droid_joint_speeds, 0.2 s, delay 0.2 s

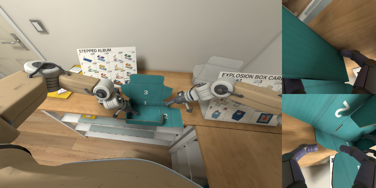R joints 77 28 -95 81 -43 4 8, 475 -80 58, 16 58 -80, -71 63 32, 47, tips 0 -32 130, 0 31 131. L joints 78 30 -109 109 -48 -39 37, 413 151 7, 41 -19 -89, 49 87 4, 52, tips 0 35 133, 0 -33 132. Torso joints 509. Base. Head 12 50. Camera 95 15 574, 63 13 -77, 21 -98 0

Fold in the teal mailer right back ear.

[-0.18, 0.07, 0.30, 0.48, -0.21, -0.42, 1.19, 0.63, 0.000, 0.000, 0.000, 0.000, 0.000, 0.000, 0.00, 0.00, 0.00, 0.00, 0.00, 0.00, 0.00, 0.46, 0.000, 0.000, 0.000, 0.000, -0.006, 0.000, -0.001, 0.000, 0.000, 0.00, 0.00, 0.00]
